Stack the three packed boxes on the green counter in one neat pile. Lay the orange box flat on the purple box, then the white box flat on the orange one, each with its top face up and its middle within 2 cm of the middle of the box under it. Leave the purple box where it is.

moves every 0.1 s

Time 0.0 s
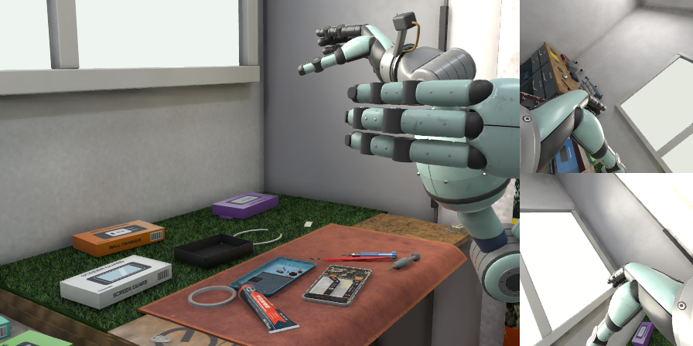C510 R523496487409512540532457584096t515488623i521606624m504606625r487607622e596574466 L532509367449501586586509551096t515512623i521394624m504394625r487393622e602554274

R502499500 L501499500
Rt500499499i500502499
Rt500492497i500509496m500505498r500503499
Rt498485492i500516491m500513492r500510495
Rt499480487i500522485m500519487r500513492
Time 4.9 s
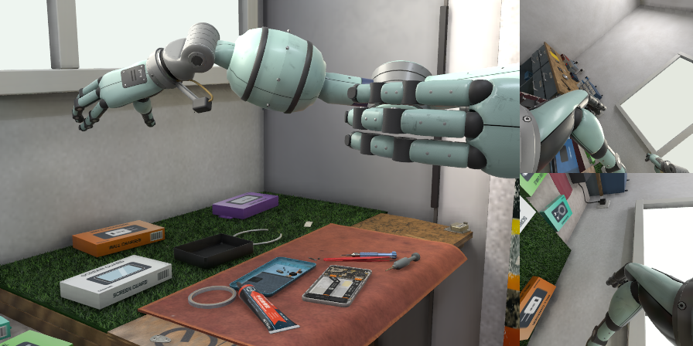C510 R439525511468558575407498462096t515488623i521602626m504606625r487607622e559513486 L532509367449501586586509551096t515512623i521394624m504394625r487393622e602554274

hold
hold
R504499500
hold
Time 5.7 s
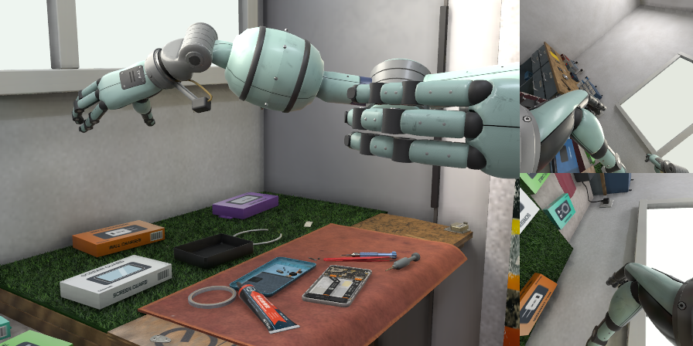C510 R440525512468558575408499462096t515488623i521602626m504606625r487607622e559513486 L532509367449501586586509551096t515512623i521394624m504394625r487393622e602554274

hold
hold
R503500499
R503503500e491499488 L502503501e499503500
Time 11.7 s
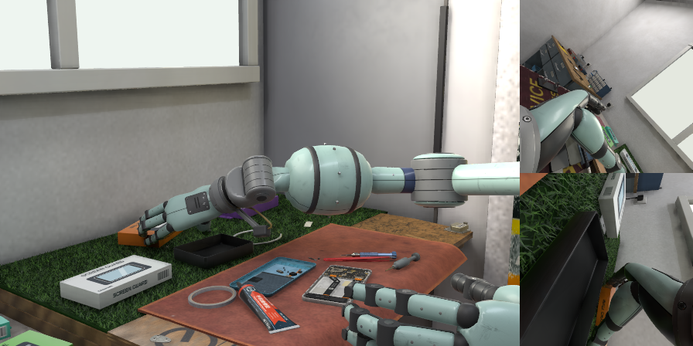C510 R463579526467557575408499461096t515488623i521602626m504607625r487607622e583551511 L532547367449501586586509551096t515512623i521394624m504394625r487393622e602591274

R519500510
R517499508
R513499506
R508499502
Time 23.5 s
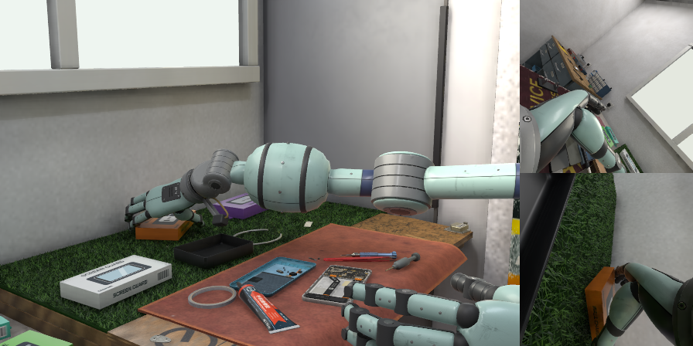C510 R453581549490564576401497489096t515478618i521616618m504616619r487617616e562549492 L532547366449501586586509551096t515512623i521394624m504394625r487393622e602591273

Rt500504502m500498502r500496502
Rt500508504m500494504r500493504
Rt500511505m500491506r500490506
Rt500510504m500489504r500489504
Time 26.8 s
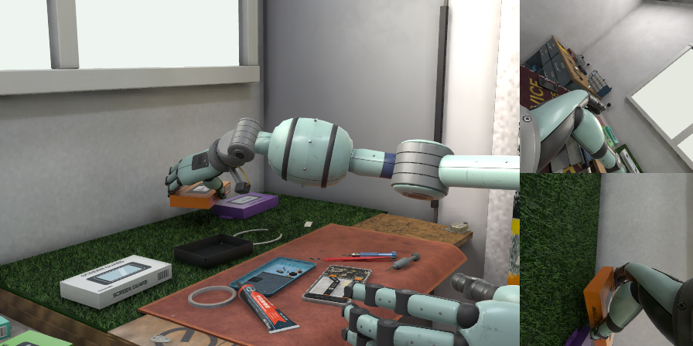C510 R472568564504564577400497508082t514502626i521604622m505595625r487599621e574545505 L532547366449501586586509551096t515512623i521394624m504394625r487393622e602591273

R532497536500512500500
R531497534500511500500t501537496i501492502m499479498
R529497530500510500500
R527498526501509500500
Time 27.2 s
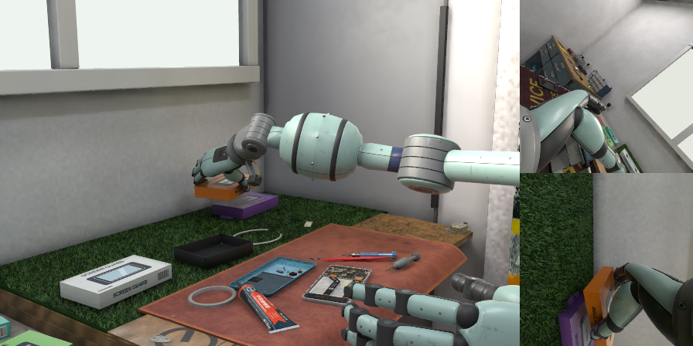C510 R484567578517564575403497524082t514502626i521604622m504595625r487599621e577543508 L532547366449501586586509551096t515512623i521394624m504394625r487393622e602591273

R523498521501507500500
R519498517500506500500
R515498513500505500500
R510499506
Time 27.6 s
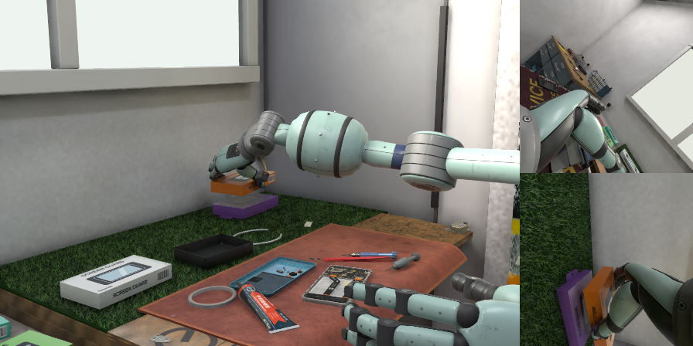C510 R491567586523564573405498532082t514502626i521604622m504595625r487599621e578542509 L532547367449501586586509551096t515512623i521394624m504394625r487393622e602591273

hold
hold
hold
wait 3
R502499498
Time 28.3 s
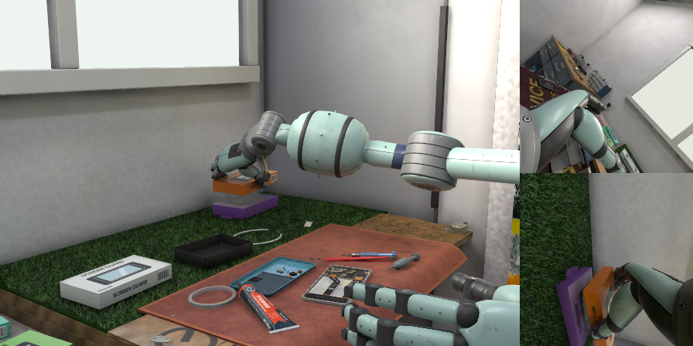C510 R492567587524564573406498533082t514502626i521604622m504595625r487599621e579543509 L532547367449501586586509551096t515512623i521394624m504394625r487393622e602591273

Ri501493502m500479499
hold
hold
R503506499
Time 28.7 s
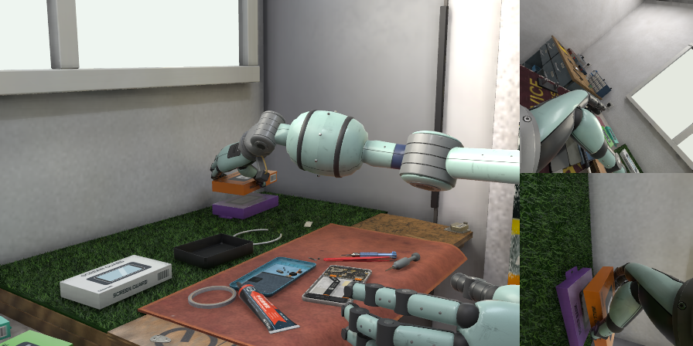C510 R492567587524564573406498533082t514503626i521605621m504596625r487599621e578542509 L532547367449501586586509551096t515512623i521394624m504394625r487393622e602591273

R502513499
R501517499
R501516499
R502513499
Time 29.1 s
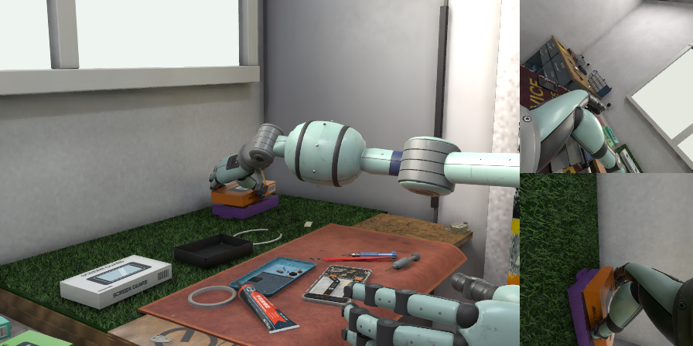C510 R491573587524564573406498533082t514503626i521605621m504596625r487599621e577545508 L532547367449501586586509551096t515512623i521394624m504394625r487393622e602591273

R504509498t500528499i501495502m500484500
R504504498500501501500t500509501i500498501m500495501
Rt501500500i501500500m499500500
Rt500499500i501500500m499500500r500501500
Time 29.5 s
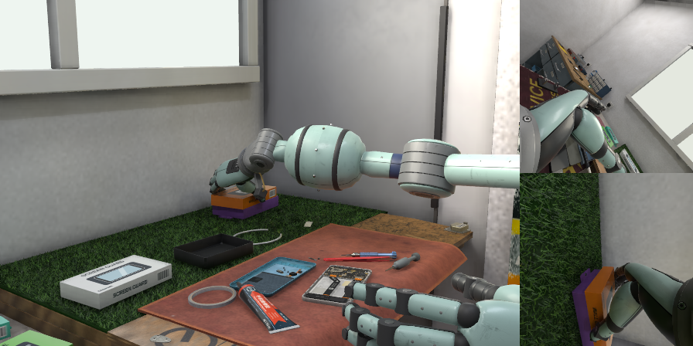C510 R491576587524564573406497534087t514500625i520606621m504597626r487599621e577546507 L532547366449501586586509551096t515512623i521394624m504394625r487393622e602591273

Ri501500499m500501499r500502500
Rt500501501i501501499m500501500
Rt500499501i501503498m500503500r500504500
Rt501491498i501511493m500509500r500508499
Rt501480493i501520487m500515496r500513496
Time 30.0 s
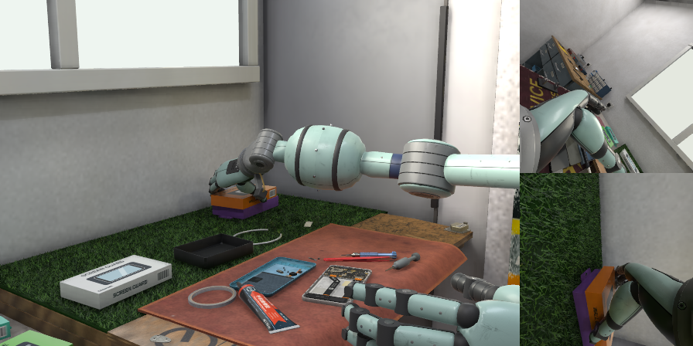C510 R491576587524564573406497534094t514497625i521611618m504601625r487604621e577546507 L532547366449501586586509551096t515512623i521394624m504394625r487393622e602591273

Rt501479492i500519488m500514495
Rt500488494i500511494m500508496
Rt500497498i499502500
Ri500498503
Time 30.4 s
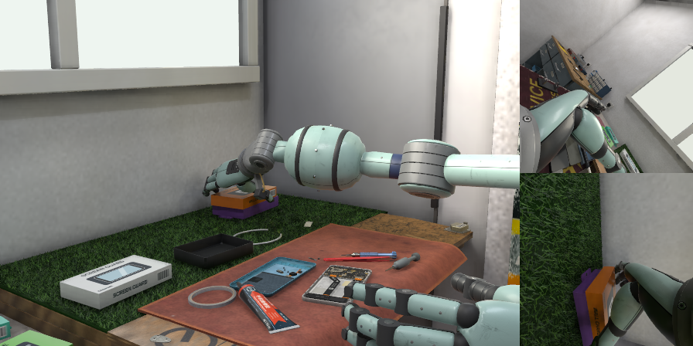C510 R491576587524564573406497534096t515479618i521628608m504614621r487615618e577546507 L532547366449501586586509551096t515512623i521394624m504394625r487393622e602591273

Rt501501500i500497503
Rt500501500i500497503
Rt502500500i500497502
Ri500497502
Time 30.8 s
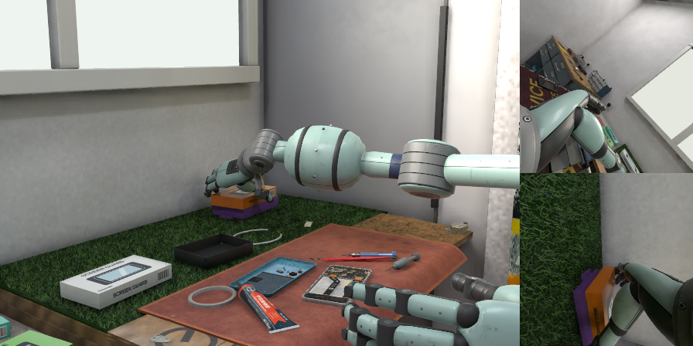C510 R491576587524564573406497534096t516480618i521624612m504614621r487615618e577546507 L532547366449501586586509551096t515512623i521394624m504394625r487393622e602591273

Ri500497502
Ri500497502
Ri500497503
Rt499500500
Ri500497502
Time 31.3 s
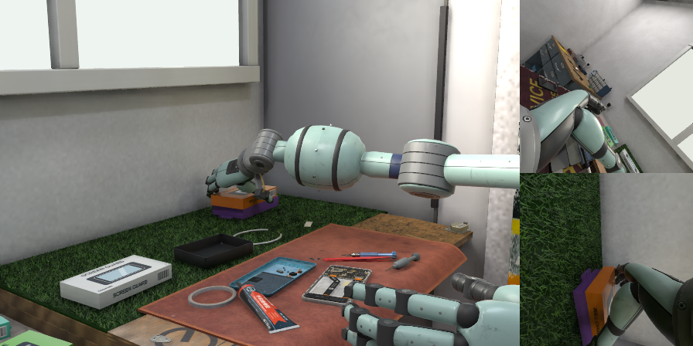C510 R491576587524564573406497534096t517480619i521621615m504614621r487615618e577546507 L532547366449501586586509551096t515512623i521394624m504394625r487393622e602591273

Rt498500500i500497502
Ri500497502
Ri500497502
Ri500497502
Ri500497502
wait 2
Ri500499501
Ri500499501
hold
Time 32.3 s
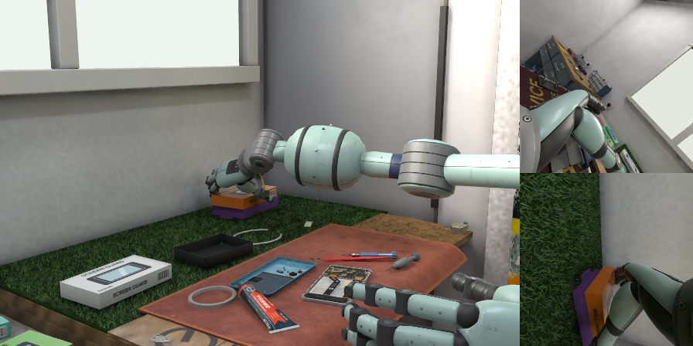C510 R491576587524564573406497534096t515480619i521615619m504614621r487615618e577546507 L532547366449501586586509551096t515512623i521394624m504394625r487393622e602591273

hold
R503490499
R503478498i500499501
R500467492i500499500
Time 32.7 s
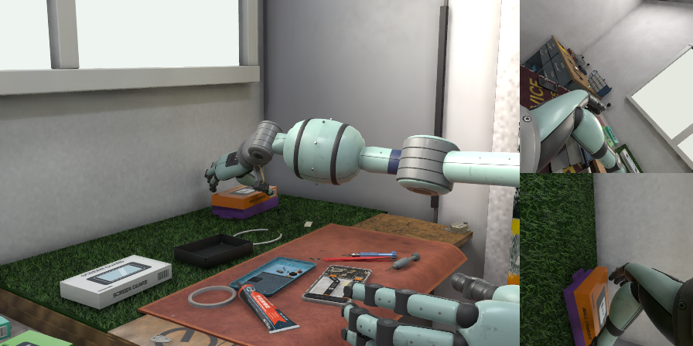C510 R491570587524564573406497534096t515480619i521614620m504614621r487615618e577544507 L532547367449501586586509551096t515512623i521394624m504394625r487393622e602591273

R497464483i500500499
R491475468499499500500i500500499
R487490455499499500500t500499499i500502499m500501499r500501499
R484499448t499496497i500505497m500504497r500504497
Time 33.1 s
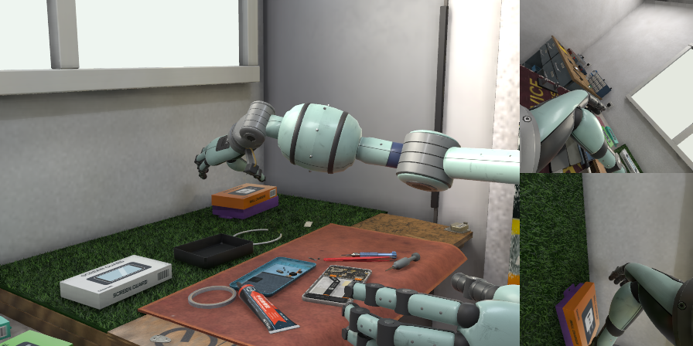C510 R485562573523565573406497533096t515479618i521614619m504615620r487615617e577542507 L532547367449501586586509551096t515512623i521394624m504394625r487393622e602591273

R483501446500499500500
R483501446499499500500i500503498e482502483
R483501447t501499500e479502479
R484500448499499501500t501500500
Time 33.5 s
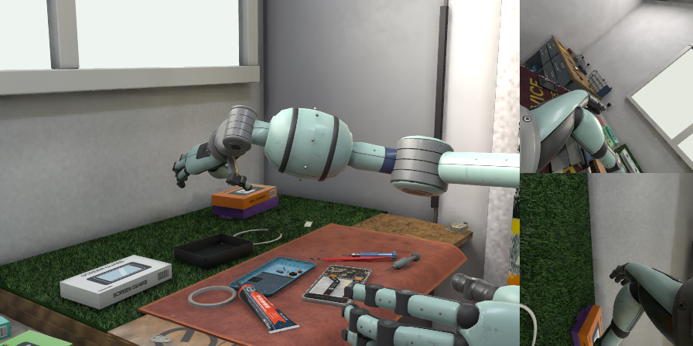C510 R477562550522565573405497531096t514476616i521618617m504618618r487619615e573544504 L532547366449501586586509551096t515512623i521394624m504394625r487393622e602591273

R483501447t501500500
R484501447
R483501446499499500500
R484501447
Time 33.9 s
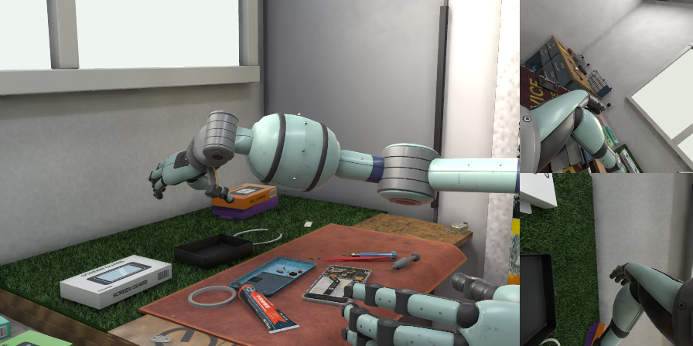C510 R469563528521566572405497530096t515476616i521618617m504618618r487619615e566546497 L532547366449501586586509551096t515512623i521394624m504394625r487393622e602591273

R484500448
R484500447499499500500
R484500447e473497458
R484500447499499501500e474495456
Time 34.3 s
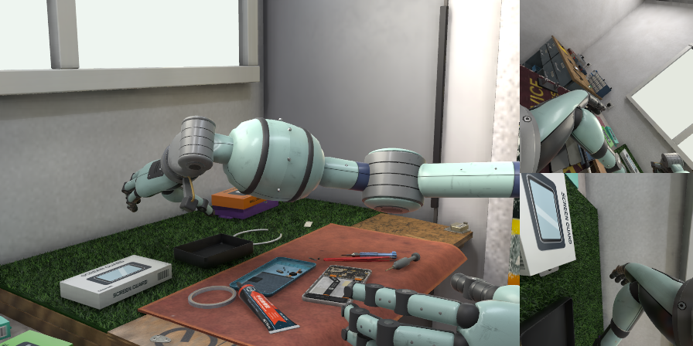C510 R461564506520567572404497529096t515476616i521618617m504618618r487619615e557546485 L532547366449501586586509551096t515512623i521394624m504394625r487393622e602591273

R484500448e476495452
R485500449499499500500e476494448
R487501452e479493447
R489500457e484492449
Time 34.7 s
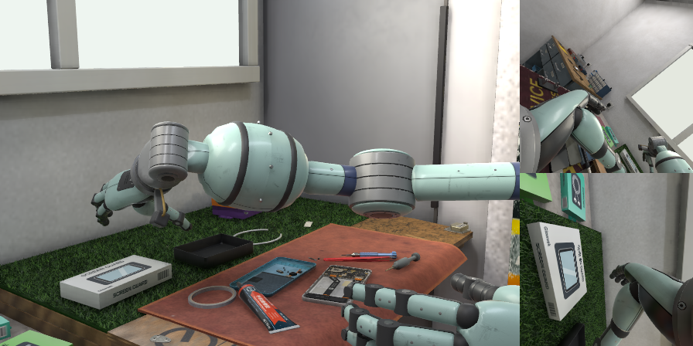C510 R454564485520567571404498528096t515476616i521618617m504618618r487619615e549544469 L532547366449501586586509551096t515512623i521394624m504394625r487393622e602591274

R492500463500499501500e486492454
R494499470
R496499477
R500500486
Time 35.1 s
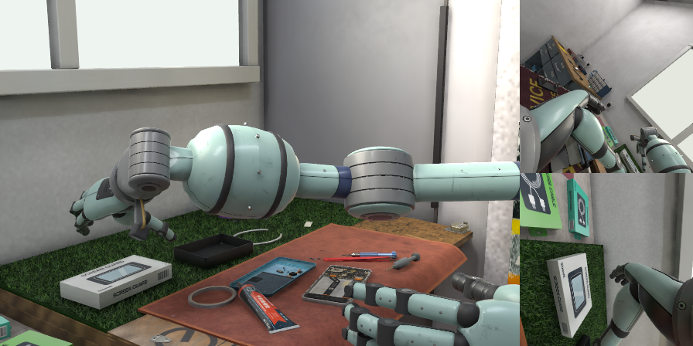C510 R450564475519567571404497528096t515476616i521618617m504618618r487619615e545541457 L532547367449501586586509551096t515512623i521394624m504394625r487393622e602591274

hold
R504500501499500500500
hold
hold
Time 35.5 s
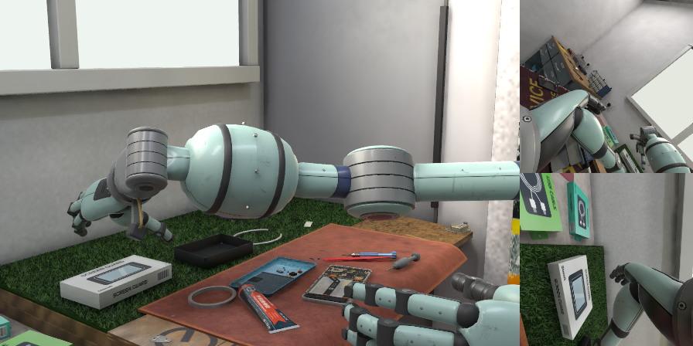C510 R450564473519568571404497528096t515476616i521618617m504618618r487619615e545541455 L532547367449501586586509551096t515512623i521394624m504394625r487393622e602591273

R503508500t500500501i500499501m500499501r500499500
R500518502t500503502
R500525503t500501501
R501526502
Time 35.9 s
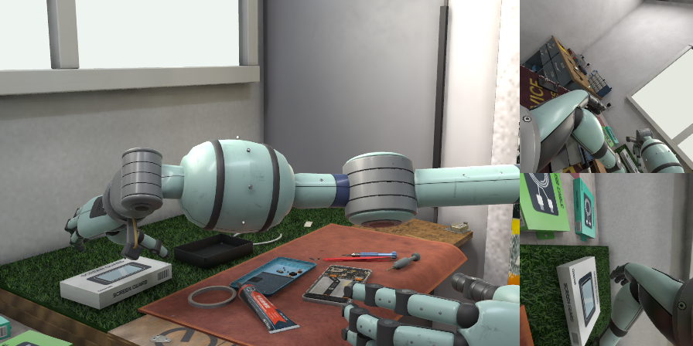C510 R448572474519568571404498528096t515478617i521617617m504617619r487618615e545542452 L532547366449501586586509551096t515512623i521394624m504394625r487393622e602591273

R504524501t500499499
R506521501
R507515500
R508511500500500500500
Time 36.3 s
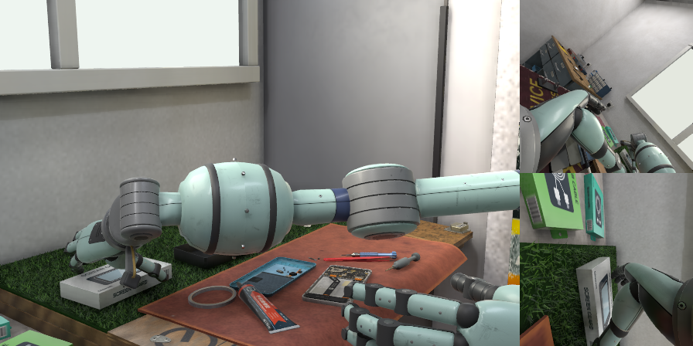C510 R447581474519568571404498528096t515477617i521617618m504617619r487618615e544546449 L532547366449501586586509551096t515512623i521394624m504394625r487393622e602591273

hold
R508501501
hold
Rt500503502i500496503m500497503r500498502
Rt500506504i500492505m500493505r500494504
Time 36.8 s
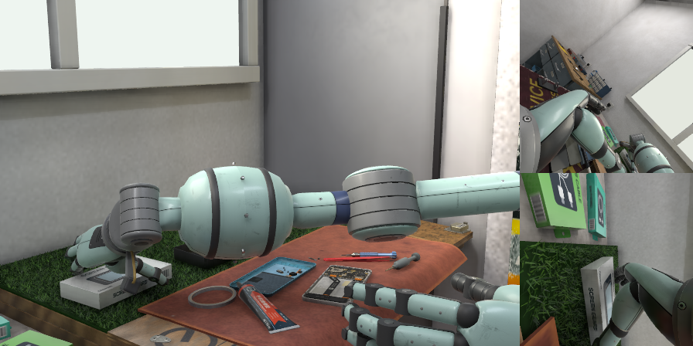C510 R447582474519568571404498528096t515478617i521616619m504616620r487617616e544546449 L532547366449501586586509551096t515512623i521394624m504394625r487393622e602591273

Rt500510506i500489506m500490506r500491506
Rt500510505i500496502m500489504r500489505
Rt500508503i500501499m500489502r500489503
R508499500t500502501m500489501r500489501
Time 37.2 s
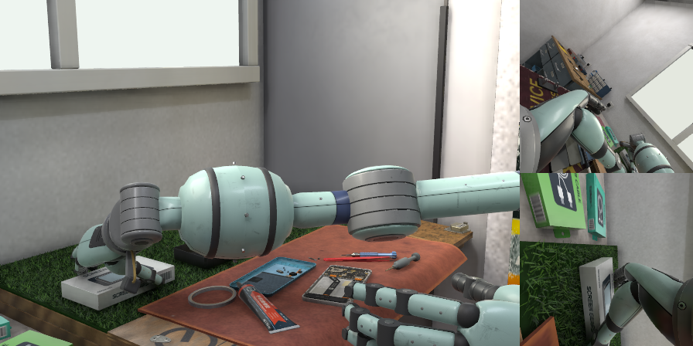C510 R447582474519568571404498528096t515487623i521611621m504603625r487604621e545546449 L532547366449501586586509551096t515512623i521394624m504394625r487393622e602591273

Rm500489500r500490500
Rm500489500r500490500
Rt500508502i500496502m501500500r500502500
Rt501524505i500487504m500499500
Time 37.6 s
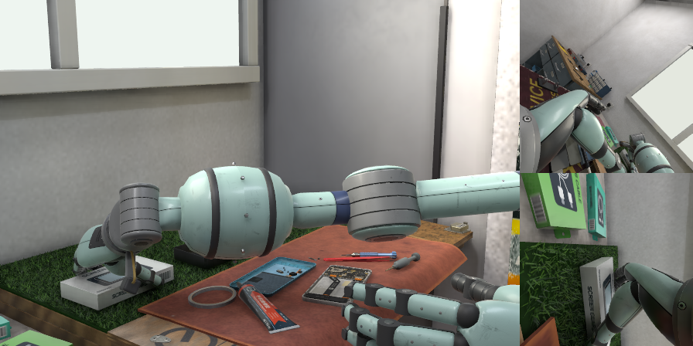C510 R447582474519568571404498528096t515489623i520610621m504594625r487597621e544546449 L532547366449501586586509551096t515512623i521394624m504394625r487393622e602591273

Rt501539504i500479505m500496500
Rt501539502i500478505m500492500
R509496500t501538500i500478505m500486499
R509490500t502539497i500474506m500482498r500496500
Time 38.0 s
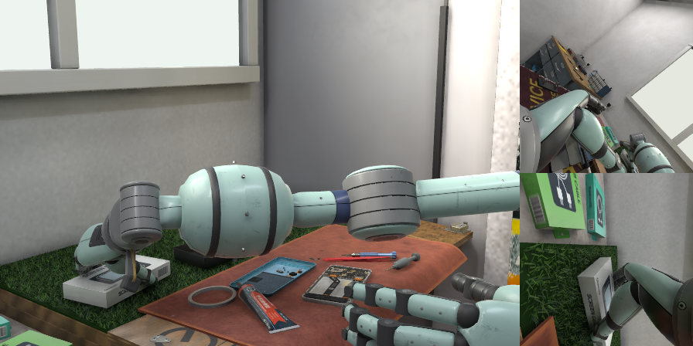C510 R447581474519568571404498528084t514500626i520603624m504594625r487600621e545546449 L532547366449501586586509551096t515512623i521394624m504394625r487393622e602591273

R509481500i500474505m500482498r500492500
R509473500t503539497r500492500
R509471500t503536495i500474502m500493499r500494500
R508472500t503530491i500477498m500495500r500494500
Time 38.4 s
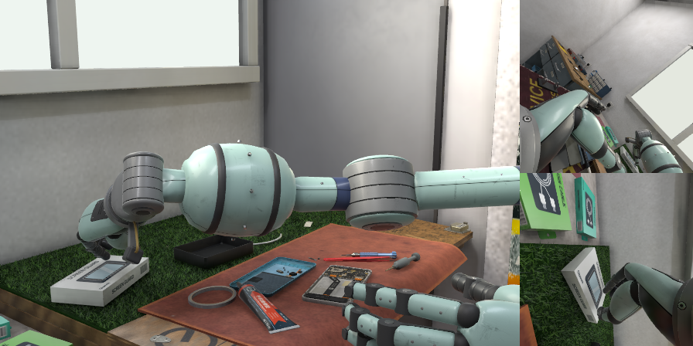C510 R448570474519568571404497528025t517537623i520577628m504577624r487591621e545543452 L532547366449501586586509551096t515512623i521394624m504394625r487393622e602591273

R507479500t499481501i501500497m500503502r500488500
R506490500t498471503i501509498m500506502r500493500
Rt498467504i500515499m500511501r501500500
Rt499481500i500512499m500510500r500506500
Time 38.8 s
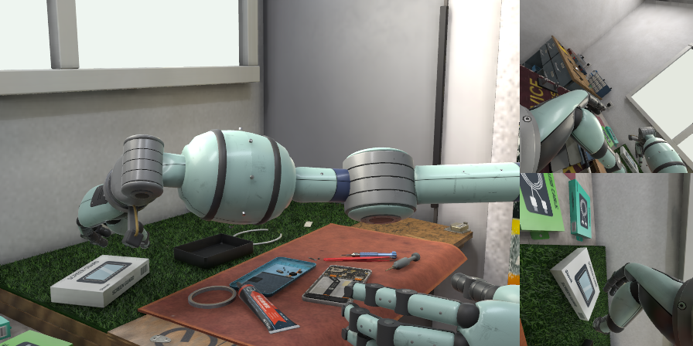C510 R448567474519568571404498528058t515511625i521584626m504584625r488585621e545541452 L532547366449501586586509551096t515512623i521394624m504394625r487393622e602591273

hold
Ri500503500
Rt500499500m500501500
R505501499499499501500t500497500i500503500m500503500r500503500
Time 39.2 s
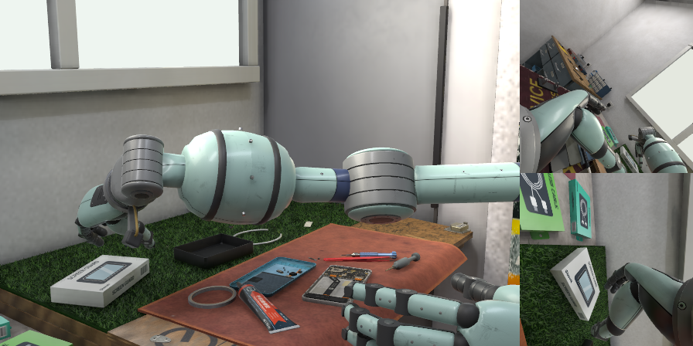C510 R448567474519568571404498528069t515505624i521589625m504589625r487589621e545541452 L532547366449501586586509551096t515512623i521394624m504394625r487393622e602591273

R503503498499498501500t500494500i500506500m500506500r500507500
R502504498499498500500t500490500i500509500m500509500r500510500
R502503498499498500500t500489500i500510500m500511500r500511500
R503502497499498500500t500489499i500509500m500511500r500510500
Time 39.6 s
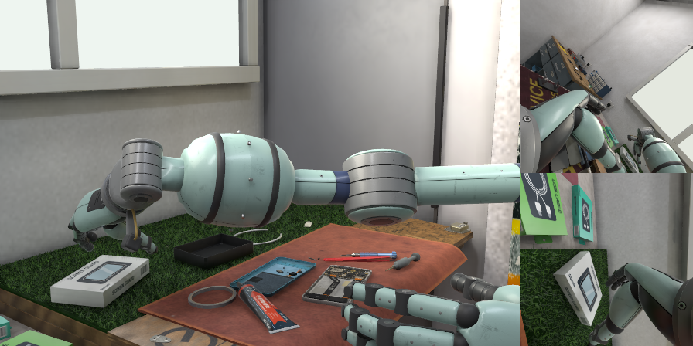C510 R447568473517569571403498526088t515495624i521598625m504598625r487599621e544541452 L532547366449501586586509551096t515512623i521394624m504394625r487393622e602591273

R503503498499497501500t501490497i500510497m500511498r500510499
R502503498t500488495i500510495m500511496r500511497
R503503499500498500500t500488494i500512494m500512495r500511495
R503503497499498500500t500489494i500512493m500512494r501509495
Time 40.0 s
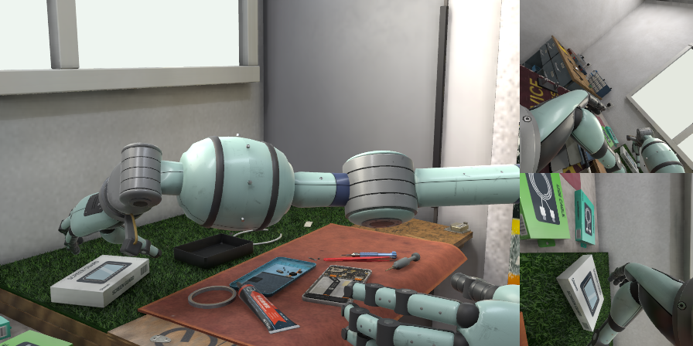C510 R445570472514569571403498522096t515480619i521613620m504614621r487614618e544542451 L532547366449501586586509551096t515512623i521394624m504394625r487393622e602591273

R503503498499498501500t498492495i500509495m500509495r500508494
R503503498499498501500i500505496r500506496
R503503497499498500500t498497498m500502498
R503503497499498500500t501499499
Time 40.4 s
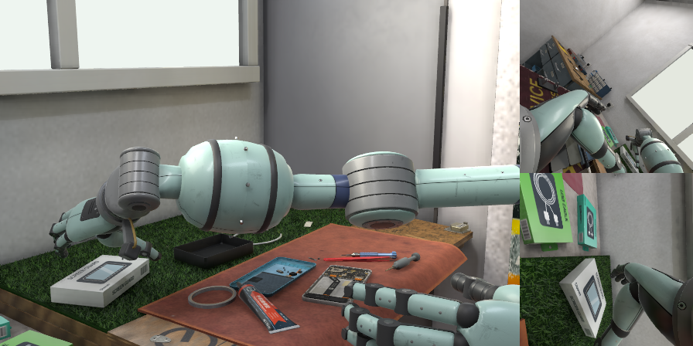C510 R443572471512571570402498520096t513474615i521619615m504620617r487621613e544542450 L532547367449501586586509551096t515512623i521394624m504394625r487393622e602591273

R504504497499498501500
R506509499
R507514501500499500500
R508517501
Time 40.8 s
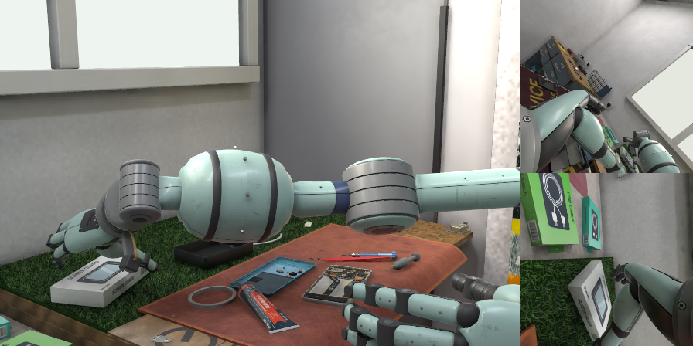C510 R443576470511571570402497518096t515474615i521620615m504621616r487621613e544544449 L532547367449501586586509551096t515512623i521394624m504394625r487393622e602591273

R508516500
R507513500
R507509500
hold
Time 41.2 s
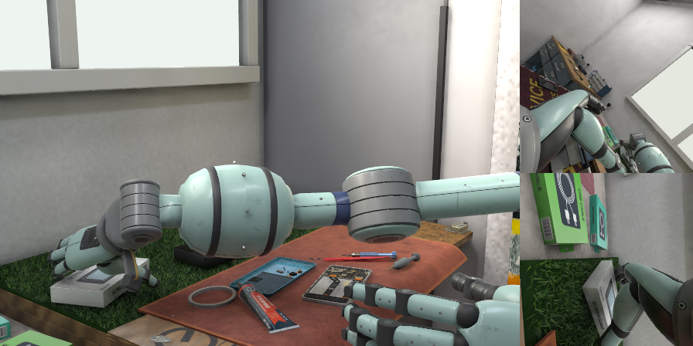C510 R443582470511571570402497518096t515474615i521620615m504621616r487621613e545547449 L532547366449501586586509551096t515512623i521394624m504394625r487393622e602591273

hold
hold
Rt500502501i500500501m500498502r500497502
Rt500506503i500496503m500494504r500494504
Rt500509506i500492506m500491506r500491506
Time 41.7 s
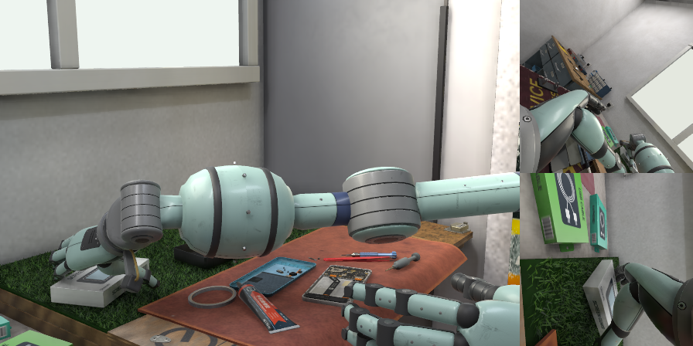C510 R443582470511571570402497518096t515476616i521620616m504619618r487618615e545547449 L532547366449501586586509551096t515512623i521394624m504394625r487393622e602591273

Rt500511506i500499500m500489506r500489506
Rm500489505r500489505
Rt501506503m500489503r500488503
Rt500507503m500489502r500489501
